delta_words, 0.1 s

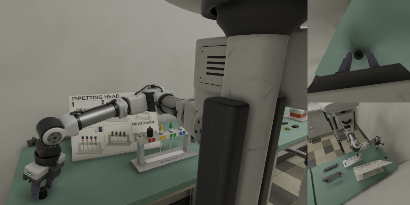R -359 421 520, -30 95 9, 29 0 96, 42. Base. Camera 449, 0 24 97, 100 -1 0

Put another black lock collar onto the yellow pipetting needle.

R close 25
